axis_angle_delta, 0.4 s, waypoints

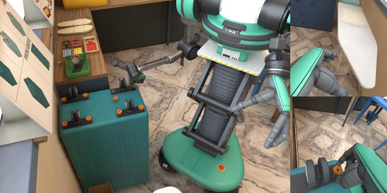R 198 -436 733, 6 -25 -97, -98 -22 -1, 9, tips 12 29 124, 15 63 125, 7 44 65, -9 40 58, -21 40 52. L 483 211 1109, 59 -40 -70, -36 -91 21, 96, tips 15 12 123, 21 -106 124, 4 -106 125, -13 -107 122, -28 -104 102. Base. Camera 944 231 1568, -58 -45 -68, -60 80 -2

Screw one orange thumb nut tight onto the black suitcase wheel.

right position: -0.1 -0.1 0.0; rotation: -0.02 0.04 1.00 18.0; gripper: 1.3; thumb: 0.1 -0.3 0.0; index: 0.0 0.2 -0.1; middle: 0.0 0.0 0.2; ring: 0.0 0.0 0.1; little: 0.0 0.0 0.1
left position: 0.0 0.0 0.0
base: 0.0 0.0 0.0
